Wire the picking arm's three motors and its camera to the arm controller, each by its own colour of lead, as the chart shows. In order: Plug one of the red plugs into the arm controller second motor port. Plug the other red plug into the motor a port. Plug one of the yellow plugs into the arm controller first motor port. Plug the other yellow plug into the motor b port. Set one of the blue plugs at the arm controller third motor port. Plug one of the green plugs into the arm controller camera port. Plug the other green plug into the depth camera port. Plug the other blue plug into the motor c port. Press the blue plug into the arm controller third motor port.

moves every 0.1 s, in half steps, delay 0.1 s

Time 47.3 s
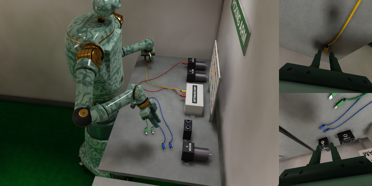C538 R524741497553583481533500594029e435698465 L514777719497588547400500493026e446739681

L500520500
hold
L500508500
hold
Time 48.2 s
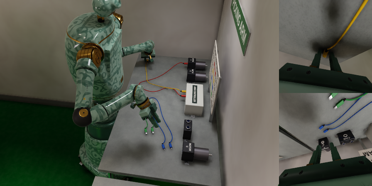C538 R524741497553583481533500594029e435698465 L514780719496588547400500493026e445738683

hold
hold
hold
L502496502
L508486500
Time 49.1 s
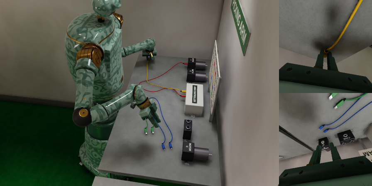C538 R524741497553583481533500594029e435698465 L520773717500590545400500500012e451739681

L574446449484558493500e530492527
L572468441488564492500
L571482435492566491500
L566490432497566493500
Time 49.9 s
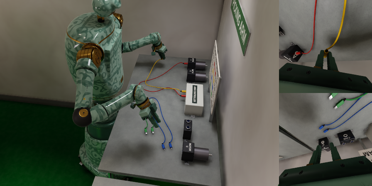C538 R524741497553583481533500594029e435697465 L546762695534592521433508574012e460735693

L564498429509568502500
L568500430506566501500
L572504429504566497500
L577514432503562493500
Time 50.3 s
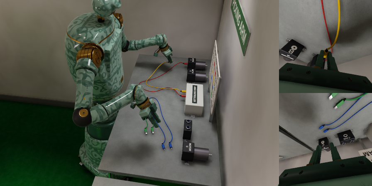C538 R524741497553583481533500594029e435698465 L560761680539592508474502597012e472731696

L576522439504556489500
L561522456502542489500
L542518474500526492500
L520510488
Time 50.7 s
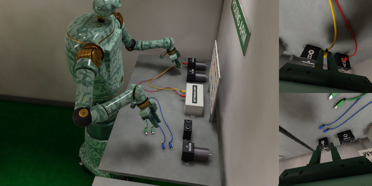C538 R524741497553583481533500594029e435698465 L575765668544589494513500599012e483729694

hold
L500500500500500498500
hold
hold
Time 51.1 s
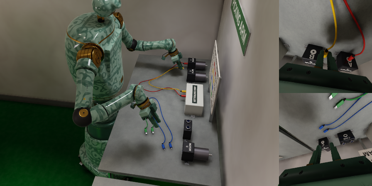C538 R524741497553583481533500594029e435697465 L577766666546588491518500598012e485729694

L498506490
L497514474
L496522456
L496528446
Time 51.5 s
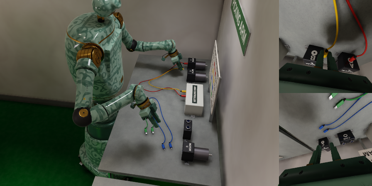C538 R524741497553583481533500594029e435697465 L577768664546588491518500598012e485730692

L505522454
L515512471
L518504486
L517502495
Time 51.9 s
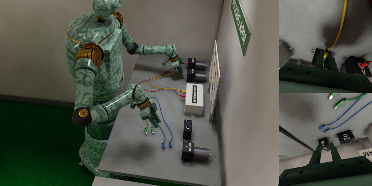C538 R524741497553583481533500594029e435697465 L578772655546588491518500598012e486732686

L518498499
L518500499
L520498500
L522498500
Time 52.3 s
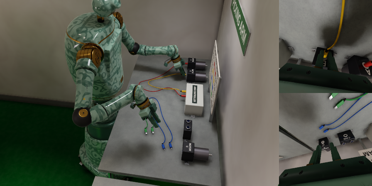C538 R523741497553583481533500594029e435697465 L581773654545589491519500598012e490732684

hold
hold
hold
L515500501
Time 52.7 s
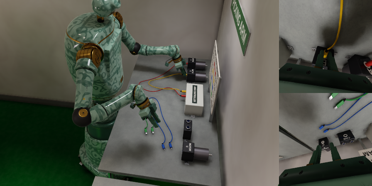C538 R523741497553582481533500594029e435698465 L583773653545589491519500598012e491731683

hold
hold
hold
L510500500
L506500501
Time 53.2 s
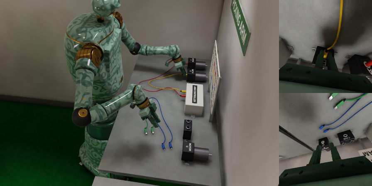C538 R523741497553582481533500594029e435697465 L583773653544589491519500598012e491731683

L500500502
L496500503
hold
hold
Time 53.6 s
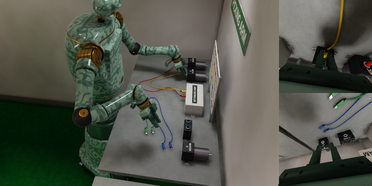C538 R524741497553583481533500594029e435697465 L583773653546588491519500598012e490732684

R506510501502508502500 L496500501502500500514
R514522499505520505500 L496498501
R524536495507536507500 L490486502
R529544494508550509500 L484472503
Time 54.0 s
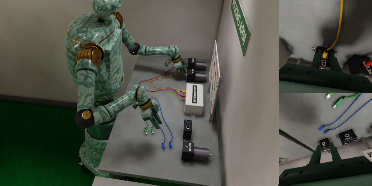C538 R527745496548585477546498589029e440705469 L582772654546588492518499598026e489732684

R532550496510560508500 L469452506500498498500
R530548496507566505500 L454434513499494496500
R528546497503568504500 L434430519499490494500
R527546495498566502500 L423436521498486492503
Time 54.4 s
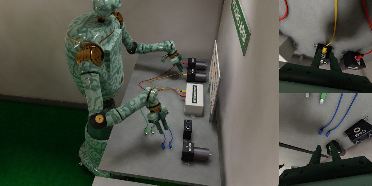C538 R533754495533588466576496565029e449715478 L575761656549587493516499599026e486732688

R529546494492564502500 L417450524498486490500e426508527
R529544494488560502500 L419462524498488490500
R524536497490544502500 L438474518499490494500
R516526499492528500500 L460484512499494496500
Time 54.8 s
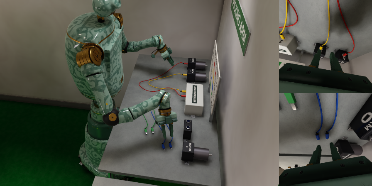C538 R540764494511587452597500523029e465725495 L557751661555583497506500600029e468733695

R510514498496514499500 L481492506
hold
R500500498
hold
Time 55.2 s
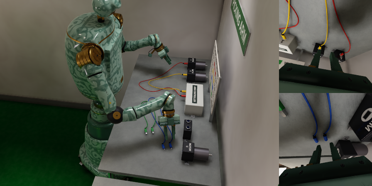C538 R541766494509586450599500517029e467725498 L555750661556583497505500600029e466733695

hold
R501506496
R503516493498502500500
R504530489
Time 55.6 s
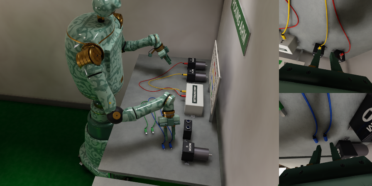C538 R541767493509586449599500517029e467725497 L555750662556583497505500600029e466733695

R504540487500502500500
R502542489
R501536496500502498500
R500526500
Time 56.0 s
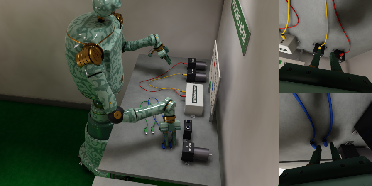C538 R542776491508585449599500515029e468725498 L555750661556583498505500600029e466733695

R500518500
R498510500
L500500498
hold
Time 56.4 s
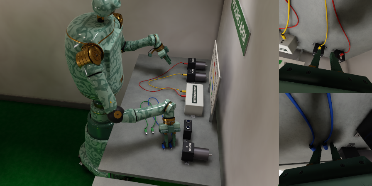C538 R542778491508585448599499515029e468725498 L555750662556583497505500600029e466733695

hold
R498504500502502502500
R498500502e506496499
R498500502500502502500
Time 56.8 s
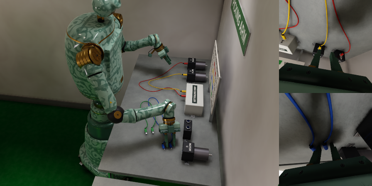C538 R542778491508585449599499514029e468725498 L555750661556583497505500600029e466733695

R498500502500500502471
hold
hold
hold
